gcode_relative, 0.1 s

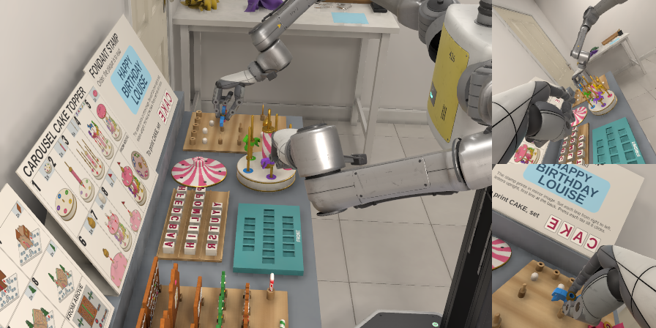R 659 -308 964, 23 21 -95, 97 -1 23, 3, tips 16 36 135, 17 63 136, 7 47 76, -10 44 68. L 489 299 1138, 9 -33 -94, -25 91 -34, 0, tips 27 -85 102, 31 -119 131, 5 -44 70, -10 -41 63. Base. Camera 559 1314 1768, 1 -86 -51, -100 -3 3

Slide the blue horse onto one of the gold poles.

T1 G91 G1 X-1.6 Y8.4 Z11.2 A-0.2 B0.3 C-6.1 S0.0
T2 G91 G1 X-0.4 Y-0.2 Z0.2
